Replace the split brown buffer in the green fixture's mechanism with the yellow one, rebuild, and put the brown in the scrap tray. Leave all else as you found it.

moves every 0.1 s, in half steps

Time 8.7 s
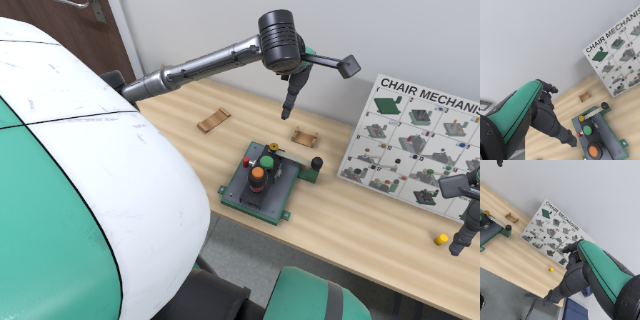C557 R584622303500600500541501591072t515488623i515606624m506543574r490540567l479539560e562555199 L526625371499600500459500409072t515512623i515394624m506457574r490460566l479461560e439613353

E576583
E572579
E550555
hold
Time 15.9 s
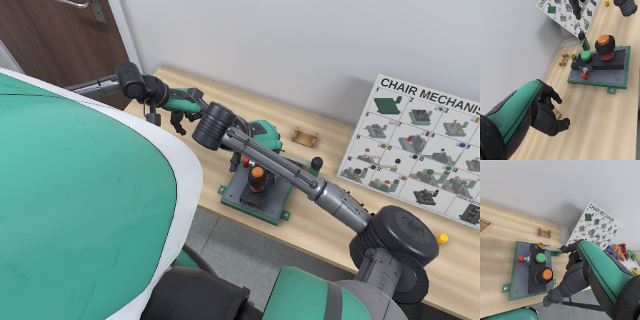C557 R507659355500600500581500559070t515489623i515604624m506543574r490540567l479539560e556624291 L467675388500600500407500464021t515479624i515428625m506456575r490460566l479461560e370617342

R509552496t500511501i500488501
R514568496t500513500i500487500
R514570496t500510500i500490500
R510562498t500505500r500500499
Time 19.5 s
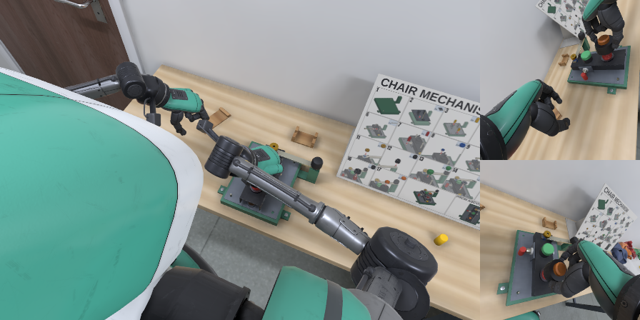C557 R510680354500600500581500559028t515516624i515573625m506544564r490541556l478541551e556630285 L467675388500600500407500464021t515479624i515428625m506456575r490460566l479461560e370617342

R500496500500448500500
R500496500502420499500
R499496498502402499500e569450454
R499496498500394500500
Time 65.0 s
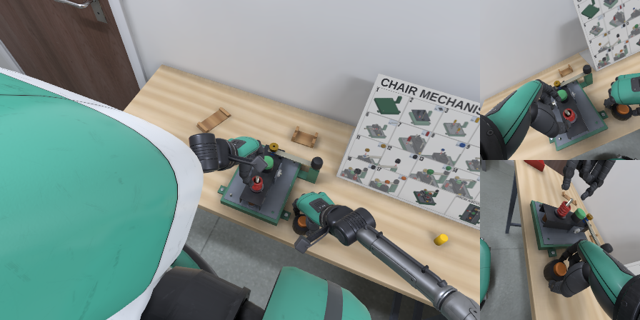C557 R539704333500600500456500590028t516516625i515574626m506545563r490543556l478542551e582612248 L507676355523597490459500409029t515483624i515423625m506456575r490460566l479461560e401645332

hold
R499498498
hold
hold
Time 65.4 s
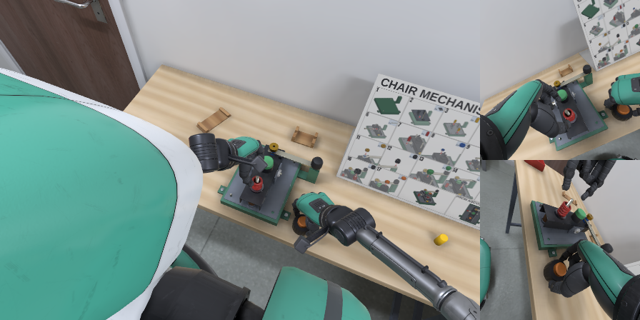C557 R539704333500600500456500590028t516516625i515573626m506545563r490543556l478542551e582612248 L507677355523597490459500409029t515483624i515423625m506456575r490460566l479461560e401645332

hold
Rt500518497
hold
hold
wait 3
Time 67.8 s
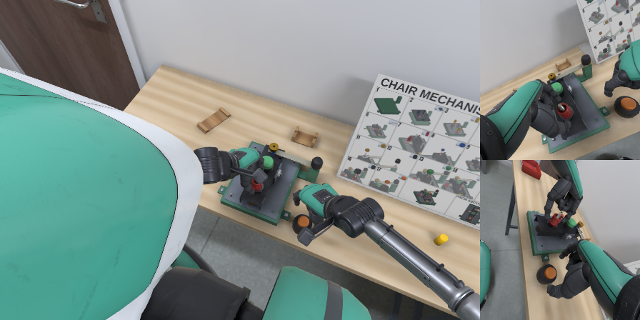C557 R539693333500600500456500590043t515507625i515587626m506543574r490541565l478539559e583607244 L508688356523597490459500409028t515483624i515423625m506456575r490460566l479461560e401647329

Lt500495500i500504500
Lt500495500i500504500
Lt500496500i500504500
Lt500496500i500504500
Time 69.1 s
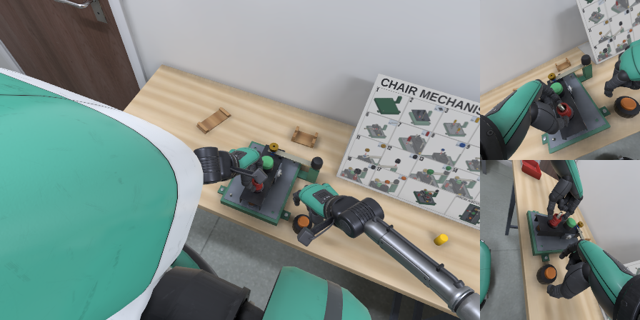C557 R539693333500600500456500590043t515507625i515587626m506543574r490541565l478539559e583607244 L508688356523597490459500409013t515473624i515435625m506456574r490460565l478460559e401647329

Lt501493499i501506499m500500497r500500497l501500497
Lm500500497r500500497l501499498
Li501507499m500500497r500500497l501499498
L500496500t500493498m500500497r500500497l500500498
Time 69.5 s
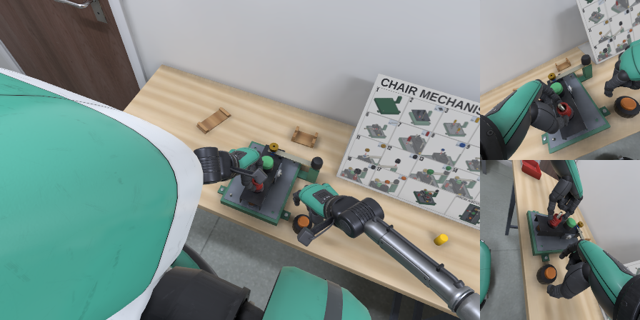C557 R539693333500600500456500590043t515507625i515587626m506543574r490541565l478539559e583607244 L508688356523597490459500409012t515473624i516435625m506456570r490460561l479460555e401647329

L500480500t500492498i501508498m500500497r500500497l500500498
L500462500m500500497r500499498l500500498
L500444500m500500497r500499498l500499498
L499434503m500500497l500499498e505486522
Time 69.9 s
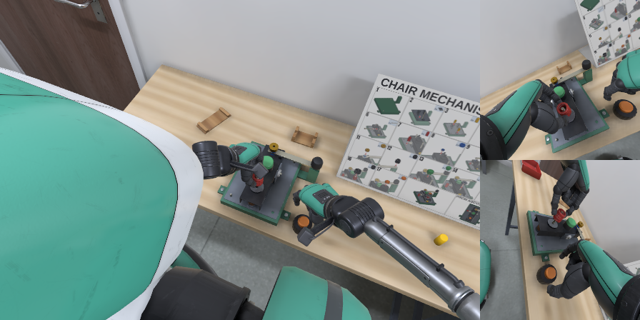C557 R539693333500600500456500590043t515507625i515587626m506543574r490541565l478539559e583607244 L508681356523597490459500409012t515472624i516435625m507456566r490460558l479459553e402646330

L491446528t501491498i501509497r499499498
L478468558m500499498l500499499
L467486584t501490498i501509498r500499499
R498500501 L462494598r500498499
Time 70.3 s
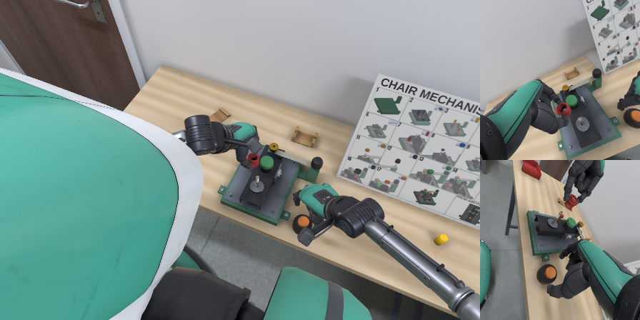C557 R539693333500600500456500590043t515507625i515587626m506543574r490541565l478539559e583607244 L504674366523597490459500409012t515472624i515435625m507455563r490459557l478458551e399642335

L460498603
L460500603t501489498i502512497
L460502603
L460510601t501489497
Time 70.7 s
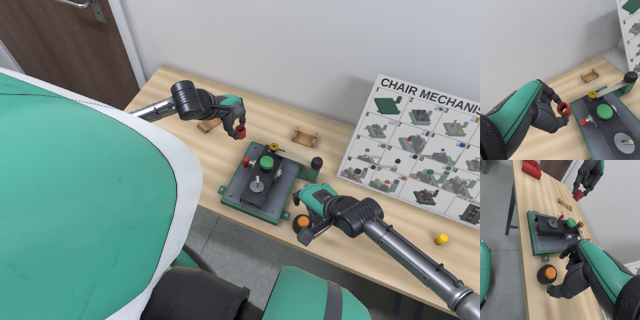C557 R539693333500600500456500590043t515507625i515587626m506543574r490541565l478539559e583607245 L496674388523597489459500409011t515472624i515435625m507455563r490457556l478458551e395637340

L462528598t501488497
L466548587
L472568574e510496509
L478586558e517502503
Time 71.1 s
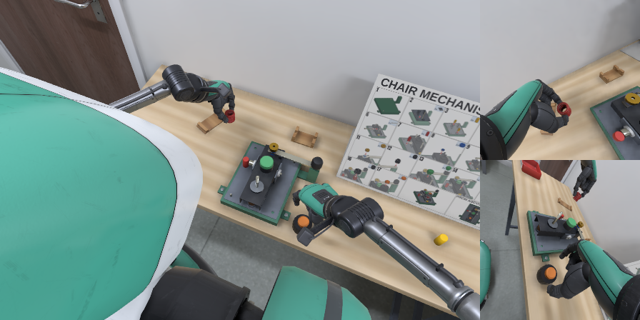C557 R539693333500600500456500590043t515507625i515587626m506543574r490541565l478539559e583607245 L489683407523597489459499409011t515472624i516435625m507455563r490457556l478458551e396634343

L484588542
L489580529
L493566514
L497550503
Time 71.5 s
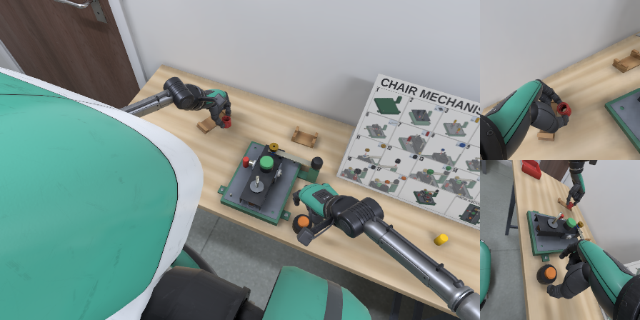C557 R539693333500600500456500590043t515507625i515587626m506543574r490541565l478539559e583607244 L486699414524597489459500409011t515472624i516435625m507455563r490457556l478458551e401636343

L499528498
hold
hold
hold
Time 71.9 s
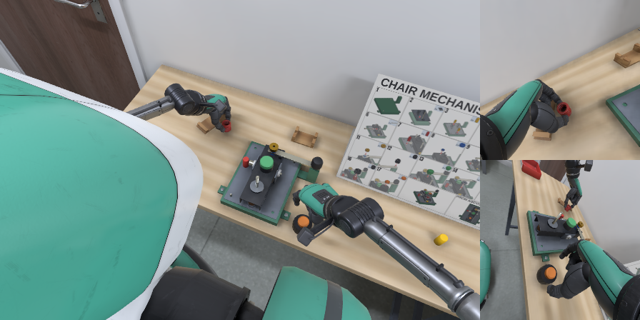C557 R539693333500600500456500590043t515507625i515587626m506543574r490541565l478539559e583607244 L486703414524597489459500409011t515472624i516435625m507455563r490457556l478458551e403637342

L500502500
L500504500
L500506500
L500508500
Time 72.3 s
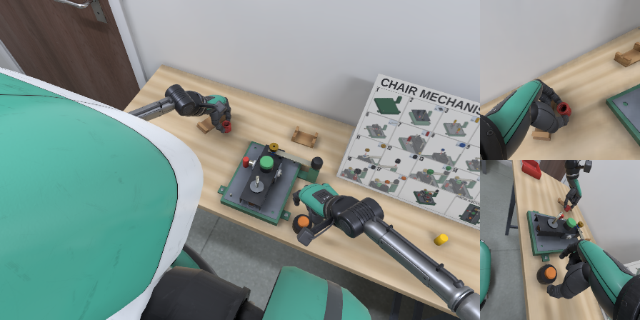C557 R539693333500600500456500590043t515507625i515587626m506543574r490541565l478539559e583607244 L486704414523597489459500409011t515472624i516435625m507455563r490457556l478458551e403637342

L500510500
L500508500
L500498500
hold
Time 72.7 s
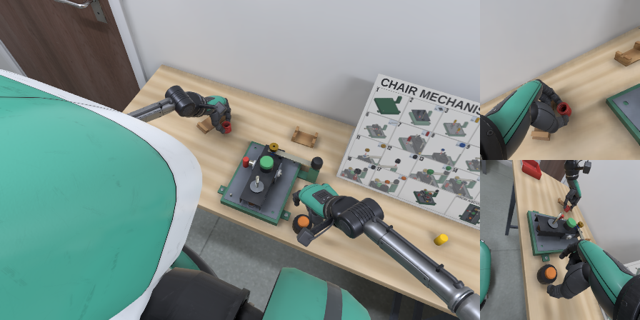C557 R539693333500600500456500590043t515507625i515587626m506543574r490541565l478539559e583607244 L486704414523597489459500409011t515472624i516435625m507455563r490457556l478458551e403637342

L500500500
hold
hold
hold
R495490513501512508500t500502500i500499500 Lt501492498i501508498
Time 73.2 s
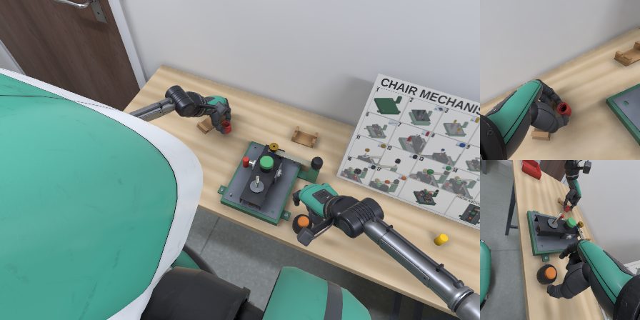C557 R539693333500600500457500590043t515507625i515587626m506543574r490541565l478539559e583607244 L486705414523597490459500409011t515472624i516435625m507455563r490457556l478458551e403637342

R488478532502526519500t500507500i500493500 Lt500498500i500502500
R481466550502540530500t500510500i500490500 Lt500501500i500499500
R477460561504550538500t500510500i500490500 Lt500501500i500499500
R475458566505556541500t500509500i500489500 Lt500502500i500498500
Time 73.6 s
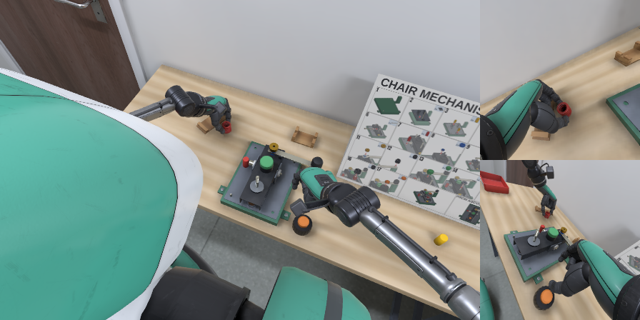C557 R534686345478597505487492599027t515518625i515576626m506543574r490541565l478539559e582610246 L486705414523597489459500409014t515473625i515433626m507455563r490457556l478458551e403637342

R470462566505556541500t500509500i500487500 L500496500t500502500i500498500
R463472569503552540500t500509500i500486500 L498482501t500506500i500494500m500501502r500501502l500501501
R457484571499548538500t500511499i500492499 L496466500t500501500i500499500m500501506r500502504l500502503
R452498574496542535500t500503500i500496499 L496450495t500502500i500498500m500502507r500501503l501502506
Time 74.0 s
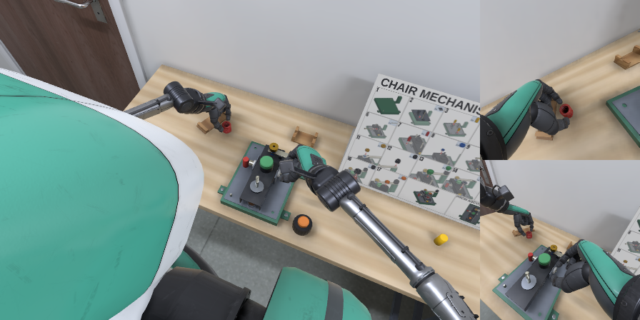C557 R525680360456588518526493596008t515529624i515562625m507543574r490541566l478539559e578620251 L485700414523597490459500409019t515477625i515430626m507456567r490459559l478460553e402637342

R449510568493536529500t500505499i501492498m500500499 L500442485m500501507r500501506l500501504
R458518549496524519500t499500500i500498500m499500500e461544541 L512450458m500500505l500500503
R473518527498512510500t500504500e475526527 L527468427m500499504r500501505l500500502
R487512510500504504500t500502500 L536482408r500500502
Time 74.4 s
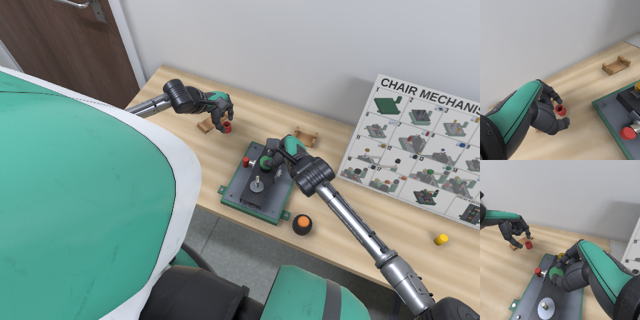C557 R517683369448582523540500592005t515532624i516559625m506543574r490541566l478539559e570630259 L489691403524597490459500409020t515477625i515429626m507457573r490460565l478460558e396637340

Rt501506498i501494498m500500499 L538486404r500500502l501500501
Rt500502500i500501500m501500500 L538488404l501500501
Rt500504499i500497499 L535490412
Rt500508498i501493498m500500497r500500498l501500498 L527494433l500501501
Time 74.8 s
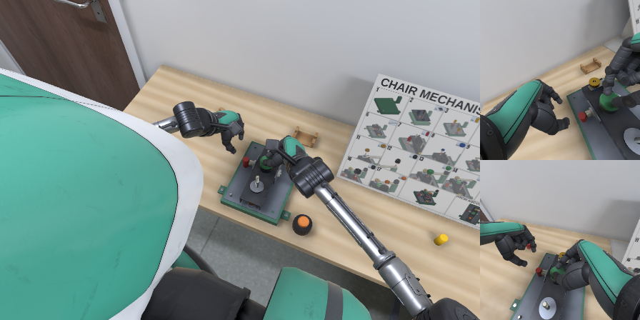C557 R517684369447582523540500592000t515536623i516556624m507543574r490541565l478539559e569630260 L496689384524597490460500409020t515477625i515429626m507456574r490460566l479460559e395641335

Rt501515495i502486495r500500497 L517496455
Rm500500497l501500497 L509498476
Rt500494502i499508502m500500502r500500502l500500502
Rr500500502l500500502
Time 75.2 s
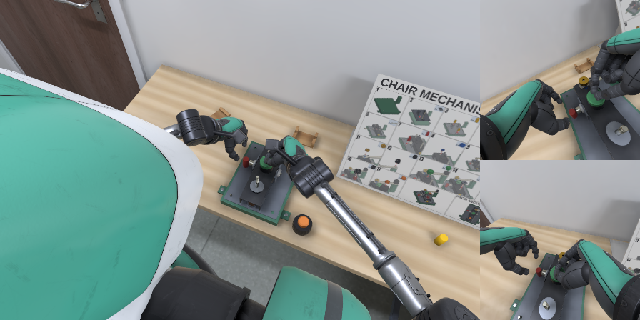C557 R517684369447582523540500592000t515539623i517554624m506543572r490540564l479539558e569630260 L498688380523597490459500409020t515477625i515429626m507456574r490460566l478461560e396643333

Ri499507502 L500498500
Rm500500501r500500501l500500501
Rm500500501
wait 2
R501504502 L502518499
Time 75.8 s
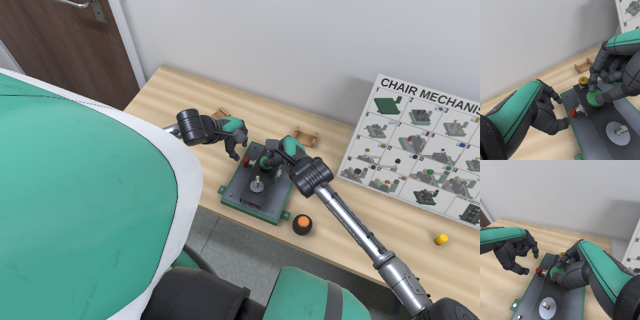C557 R517684369447582523540500592002t516535624i516559625m506543574r490540566l479539559e569630260 L498688380523597490459500409020t515477625i515429626m507456574r490460566l478461560e396643333

R501508502 L505536498e505504498
R500510500 L508548494
R502512499 L509548496
R502516499t499500500 L508544494
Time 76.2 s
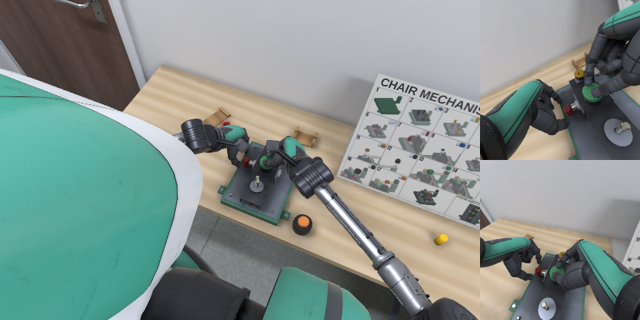C557 R517685369447582523540500592002t517534624i516559625m506543574r490540566l479539559e569631260 L499697379523597489459500409020t515477625i515429626m507456574r490460566l478461560e398644332

R500518500 L507534497
Rt497500500 L504528500
R500518500 L504522500
Rt496500501i499501501
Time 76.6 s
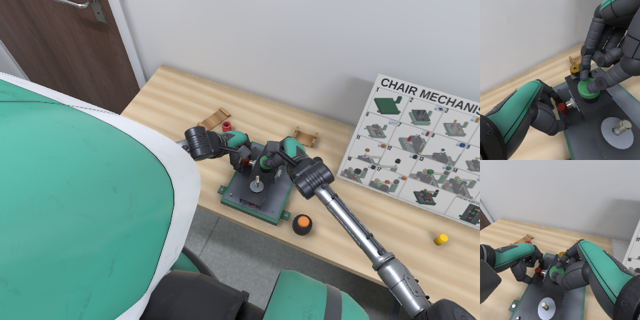C557 R517685369447581524540499592002t517535624i516559625m506543574r490540566l479539559e569631260 L501701379524597490459500409021t514478624i515429626m507456574r490460566l478461560e400646331

Rt498504499i500496499 Lt501499500
Rt499511497i501489497m500500497r500500497l500500498
Rt499512496i502488496
Rt498508498i501494498m500500497r500500497l501500497 Lt502499500
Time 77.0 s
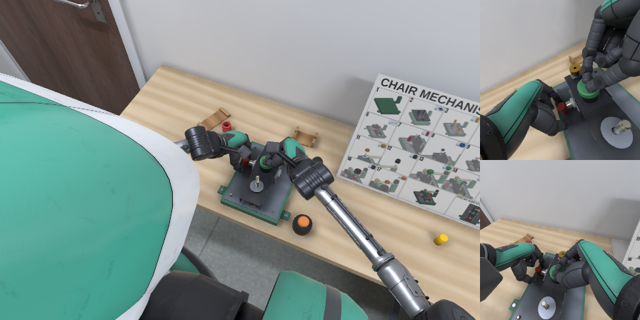C557 R517685369447582523540500592000t519540623i517551623m506544572r490540564l479539558e569631260 L501701379524597489459500409020t514478624i515429626m507456574r490460566l478461560e400646331

Rt497502499i500501500m500500497r500500497 Li499500499
Rt497500500i500503501m500500497l501501498
Rt496499500i499504501m500500497r500500497l500500498
Rt496498501i499505502r499501499l500501499 Lt502499501
Rt496497501m500500501 L502510499i500500501
Ri499505502r500500502l500500501 L503500497
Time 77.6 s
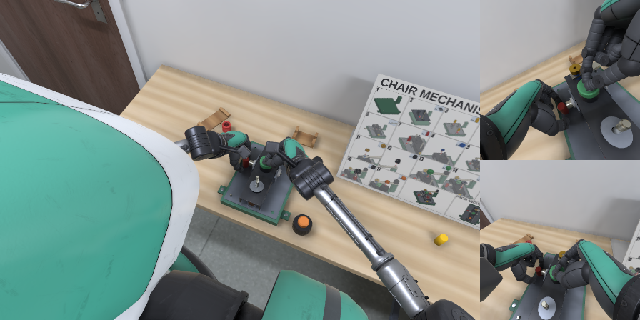C557 R517685369447582524540500592000t519540623i517552623m506544568r490541560l479540555e569631260 L500701378523597489459500409020t514477624i515429625m507456574r490460566l478461560e400646331

Rm500500502l500499502 L503492497
Ri499506502m500500502r500500502 L503484497
Rt496497501r500500502l500500502 Lt499500500
Rm500500502
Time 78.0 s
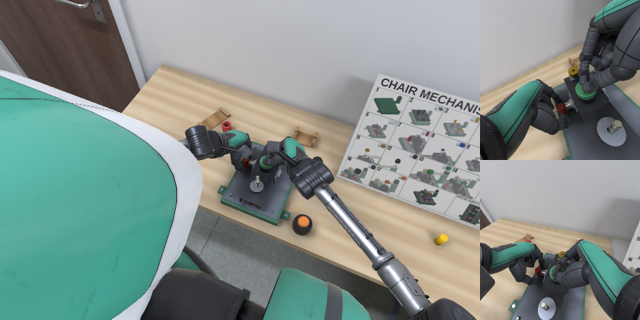C557 R517685370447581523540500592000t519539623i517552624m506544571r490541563l478540557e569631260 L501699377523597490459500409019t516477625i515429626m507456574r490460566l478461560e400646330

Lt499501500
Rr500500501
hold
L501500502
L502500504
hold
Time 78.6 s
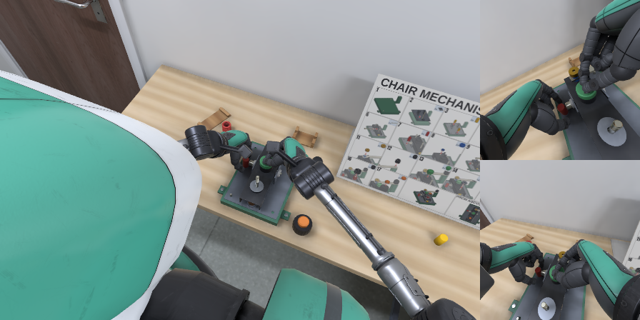C557 R517685370447581524540500592000t519539623i517552624m506544572r490541564l478540558e569631260 L501699378523597490459500409020t515478625i515429626m507456574r490460566l478461560e400646330

L502500504
hold
Rm500500501
hold
Lt500494500i500507500
hold
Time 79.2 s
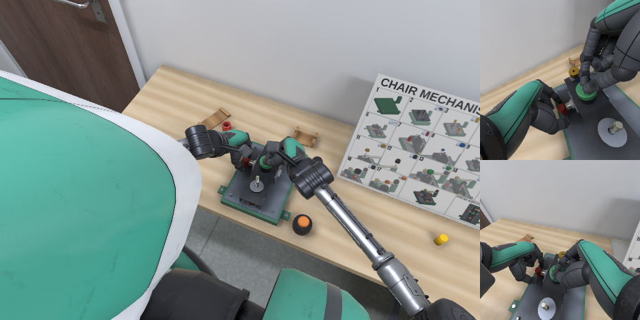C557 R517685370447581524540500592000t519539623i517552624m506544573r490541564l478540558e569631260 L501699378523597490459500409016t515475625i515432626m507456574r490460566l478461560e400646331

Lt500494500i501507500
Lt500494500i501507500
Lt500495500i501507500
Lt500494499i500502499
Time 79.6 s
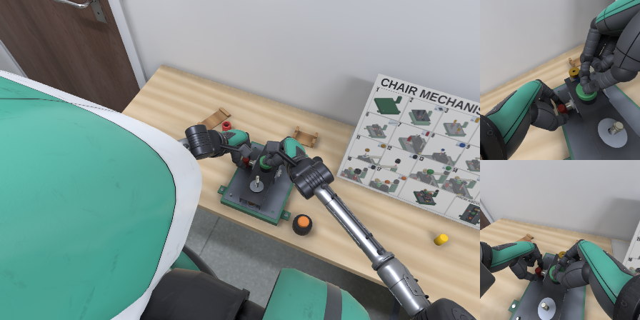C557 R517685370447581524540500592000t519539623i517552624m506544573r490541564l478540558e569631260 L501699378524597490459500409006t515468625i516438627m507456574r490460566l478461560e400646331

Lt500494500
Lt500493498i501512497
Lt502478492i505528490m500500497r500500498l501499498
Lt504465482i508540479r500500497
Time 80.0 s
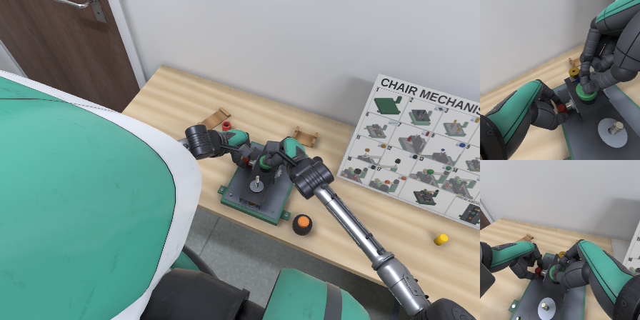C557 R517685370447581524540500592000t519539623i517552624m506544573r490541564l478540558e569631260 L501699378523597490459500409003t515466625i515439626m507456573r490460565l479461558e400646331

Lt505461479i509542475m500500497l501500497
Li509542475m500500497r500500497l500500498
Lt504467484i507537481m500500497r500500497l500500498
Lt503475490i506530487m500500497r500500497l500500498
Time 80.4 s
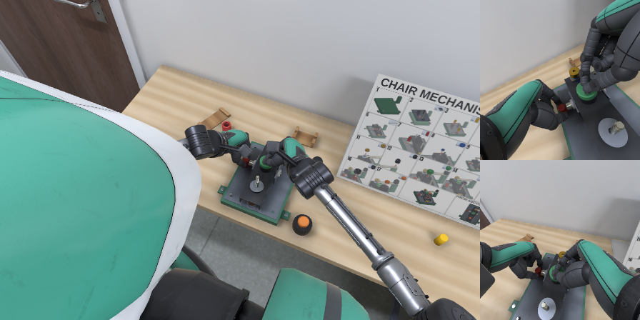C557 R517685370447581524540500592000t519539623i517552624m506544573r490541564l478540558e569631260 L501699378524597490459500409002t515465624i516439626m507456569r490460561l479460556e400646331

Lt502480492i504526490m500500497r500500497l501499498
Lt504470486i507535483m500500497l501499498
Lt505464481i508540477m500500497r500499497l500499498
Lt505460477i507544472m500500497l500500498
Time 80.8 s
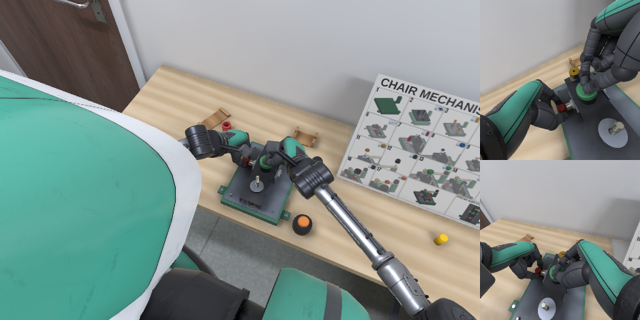C557 R517685370447581524540500592000t519539623i517552624m506544573r490541564l478540558e569631260 L501699378524597490459500409002t515465624i516439626m507456565r490459558l479459553e400646331

Lt507456473i510547468l500500498
Lt507455471i511548466m500499498r499499498l500499499
Lt507456472l500499499
Lt507457473i512550466r500499499
R499516498 Lr500498499
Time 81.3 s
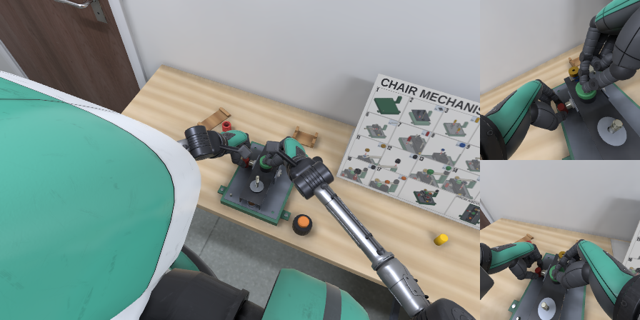C557 R517685370447581524540499592000t519539623i517552624m506544573r490541564l478540558e569631260 L501699377524597490459500409002t515463623i515438626m507455563r490458556l478458551e400646330

R498516496 L502500504
hold
hold
L502496504
L502492504
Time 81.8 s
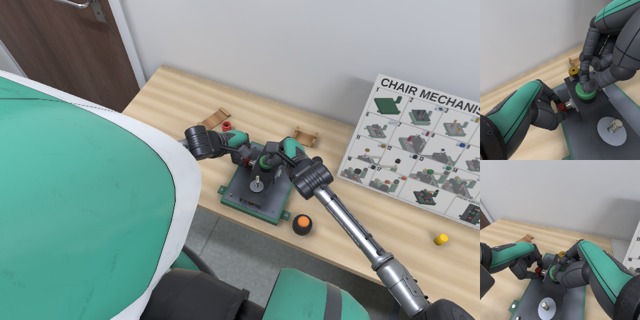C557 R517685370447581524540499592000t519539623i517553624m506544573r490541564l478540558e569631260 L501699377523597490459500409002t515463623i515437626m507455563r490457556l478458551e400646330

L502488504
L502484504
L499488503
Lt506463478i512551468
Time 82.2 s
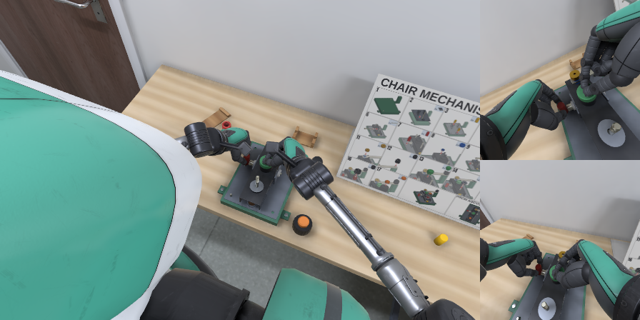C557 R517685370447581524540499592000t519539623i517553624m506544573r490541564l478540558e569631260 L501696378524597490459500409000t515461622i515435626m507455563r490457556l478458551e399645331

Lt504470485i510547474m500500499l500499499
Lt503478490i508541480m500499498r500499498
Lt502485495i506534487r500499499
Lt502483493i506532487
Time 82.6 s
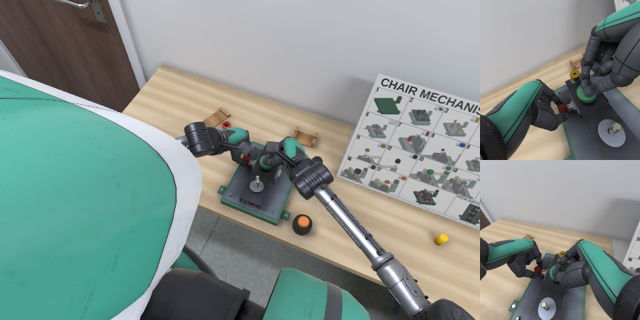C557 R517685370447581524540499592000t519539623i517553624m506544573r490541564l478540558e569631260 L501696378523597490459500409005t515468625i516441626m507454561r490456555l478457550e399645331

Lt503477491i505527489m500501501r500500501
Lt503473490i504524490
Lt503477492i504521491l500501501
Lt502481494i503518493
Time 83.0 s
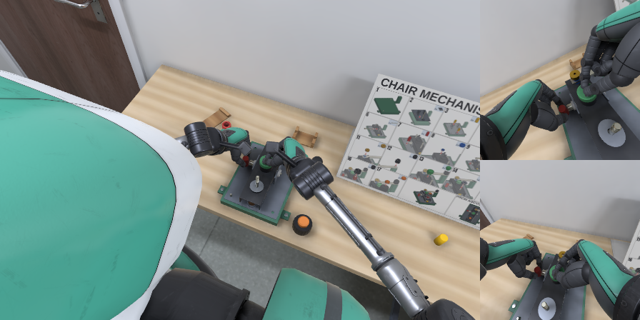C557 R517685370447581524540499592000t519539623i517553624m506544573r490541564l478540558e569631260 L501696378523597490459500409004t515468625i517441626m507455562r490456555l478458550e399645331

Lt502484495i502516494
Lt501486496i501514495
Lt502488497i502512496r500501500
Lt502489497i502511496
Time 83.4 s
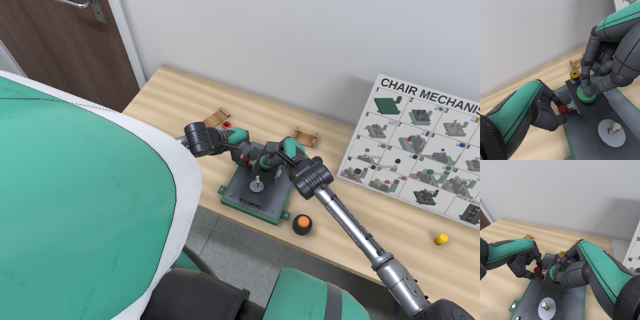C557 R517685370447581524540499592000t519539623i517553624m506544573r490541564l478540558e569631260 L501696378523597490459500409005t515469625i516441626m507455562r490457556l478458551e399645331

Lt502488497i502510497
Rl501499501 L501498502t501489497i501509497m500500501l501500500
R506506493t496493501i498509502r500500501 L500488504
R513494490498502496500t496488501i498514502m500500501 L497478512t501490497m500500501r500500501l501500501
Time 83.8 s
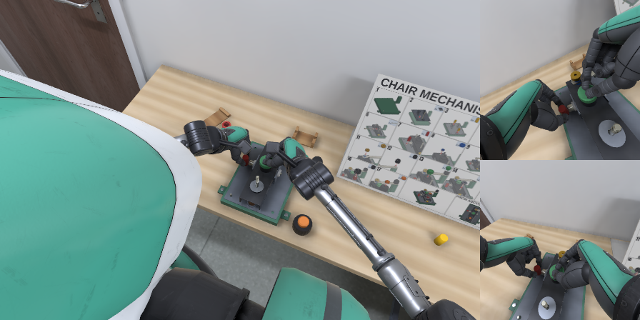C557 R517685369447582523540500592000t517537624i516556625m506544573r490540565l479539559e569631259 L501695378523597490459500409005t515468625i516440626m507455563r490457556l478458551e399645331

R524486481510502487500t497485501i498516501r500500502l500500501 L493482534m500500501
R531484471523502479500t498489500i499512500 L489492553
R536492462535502469500t500494500 L484498562m500500501
R537502460537504464500i500502500 L483500565i501509498r500501501
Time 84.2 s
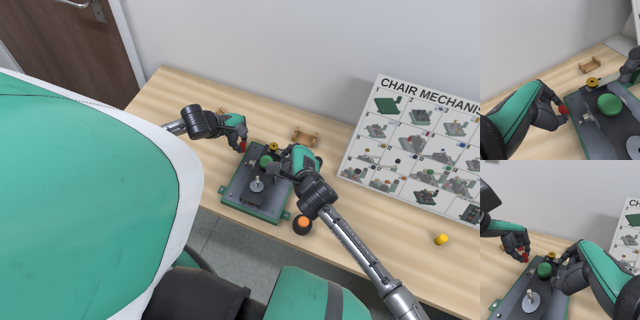C557 R525683363462584539540477589019t515523624i515571625m506544574r490540566l479539560e570632249 L498693389523597489459500409005t515468625i515440626m507455564r490457557l478458552e400643335

R539522465529504472500 L483504565t501491498m499500501e505480526
R540536476517502484500 L484508562t501490498i501510497
R534540487508500492500e488510477 L485524550t501489497i502512496r499500499
R524534496e491506491 L492536536t501488496i502513495m500500499r499499499
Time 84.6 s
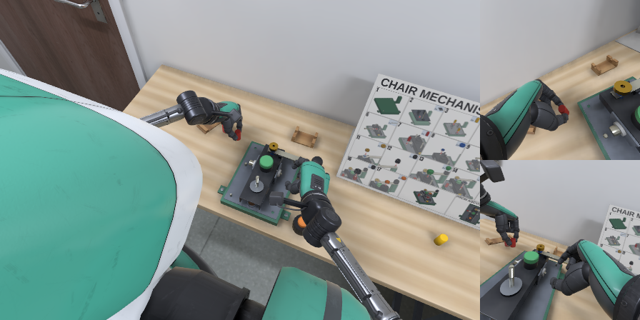C557 R532689359472583548537463585020t515523624i515571625m506544574r490540566l479539560e566636239 L495697401523597489459500409005t515468625i515440626m506455564r490458557l478458552e401639339

R513520499e494504496 L497542517t502489497i502511497
Re497502499 L498538505t502487496i502512496r500499499l500500499
L499524498t501489497i502511497m500500499
L499510498t500491498i501509497
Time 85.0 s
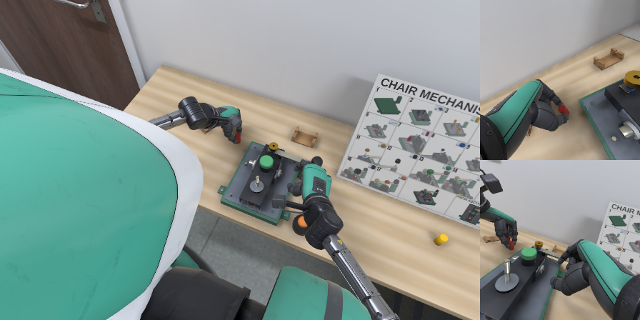C557 R533691359472583548537463585020t515523624i515571625m506544574r490540566l479539560e565636238 L495703402523597489459500409005t516468625i516440626m506455563r490457556l478458551e404640339

Lm500500501r500500501l501500501
Lt501491498r500501501
hold
hold
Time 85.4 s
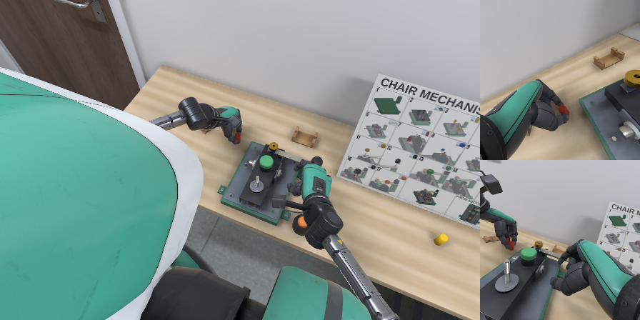C557 R533691359472583548537463585020t515523624i515571625m506544574r490540566l479539560e565636238 L495703402523597490459500409005t515468625i515440626m506455564r490458557l479458552e404640339

L499498498
hold
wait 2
L499502498
L499506498
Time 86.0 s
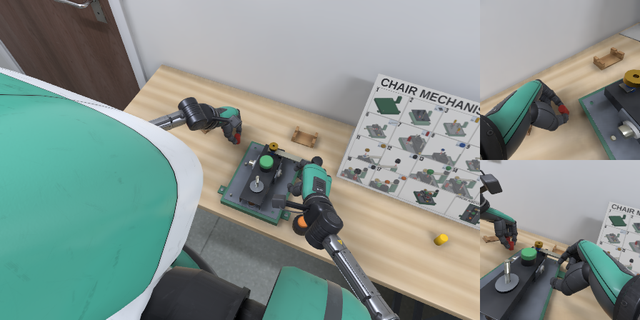C557 R533691359472583548537463585020t515523624i515571625m506544574r490540566l479539560e565636238 L495703402523597490459500409005t515468625i515440626m506455564r490458557l479458552e404640339

L500508500
L500508500
L500508500
L500510500
